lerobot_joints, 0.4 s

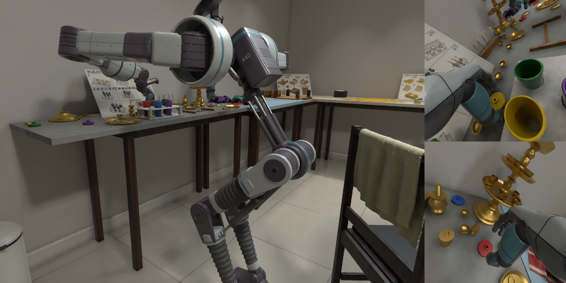R joints 141 85 -110 95 62 -61 53, 721 -692 893, 1 -1 -100, 83 -56 2, 60, tips 21 18 153, 34 98 154, 9 98 155. L joints 130 28 -106 103 72 -42 32, 740 -106 841, 1 -1 -100, -61 79 -2, 49, tips 21 -22 153, 34 -91 155, 9 -92 154. Torso joints 325. Base. Camera -550 932 1047, 60 -77 -24, -79 -61 0
{"right_j1.pos": 140.7, "right_j2.pos": 84.5, "right_j3.pos": -110.2, "right_j4.pos": 95.0, "right_j5.pos": 61.6, "right_j6.pos": -60.6, "right_j7.pos": 52.9, "right_grip.pos": 50, "right_thumb_x.pos": 21.1, "right_thumb_y.pos": 17.7, "right_thumb_z.pos": 153.1, "right_index_x.pos": 33.6, "right_index_y.pos": 97.9, "right_index_z.pos": 154.4, "right_middle_x.pos": 8.7, "right_middle_y.pos": 98.1, "right_middle_z.pos": 154.6, "left_j1.pos": 129.9, "left_j2.pos": 27.7, "left_j3.pos": -105.8, "left_j4.pos": 102.6, "left_j5.pos": 72.4, "left_j6.pos": -42.1, "left_j7.pos": 32.3, "left_grip.pos": 42, "left_thumb_x.pos": 21.4, "left_thumb_y.pos": -22.0, "left_thumb_z.pos": 153.0, "left_index_x.pos": 33.8, "left_index_y.pos": -91.4, "left_index_z.pos": 154.8, "left_middle_x.pos": 9.0, "left_middle_y.pos": -92.2, "left_middle_z.pos": 154.5, "t1.pos": 324.7, "forward.pos": 0.0, "left.pos": 0.0, "turn_left.pos": 0.0}

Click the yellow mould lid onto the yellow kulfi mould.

{"right_j1.pos": 140.7, "right_j2.pos": 84.5, "right_j3.pos": -110.2, "right_j4.pos": 94.9, "right_j5.pos": 61.6, "right_j6.pos": -60.6, "right_j7.pos": 52.9, "right_grip.pos": 51, "right_thumb_x.pos": 21.2, "right_thumb_y.pos": 17.4, "right_thumb_z.pos": 153.1, "right_index_x.pos": 33.6, "right_index_y.pos": 97.9, "right_index_z.pos": 154.4, "right_middle_x.pos": 8.7, "right_middle_y.pos": 98.1, "right_middle_z.pos": 154.5, "left_j1.pos": 129.7, "left_j2.pos": 27.7, "left_j3.pos": -105.9, "left_j4.pos": 102.6, "left_j5.pos": 71.9, "left_j6.pos": -41.9, "left_j7.pos": 32.5, "left_grip.pos": 27, "left_thumb_x.pos": 22.0, "left_thumb_y.pos": -25.9, "left_thumb_z.pos": 152.2, "left_index_x.pos": 33.9, "left_index_y.pos": -87.3, "left_index_z.pos": 153.9, "left_middle_x.pos": 9.0, "left_middle_y.pos": -88.8, "left_middle_z.pos": 153.8, "t1.pos": 324.5, "forward.pos": 0.0, "left.pos": 0.1, "turn_left.pos": 0.0}
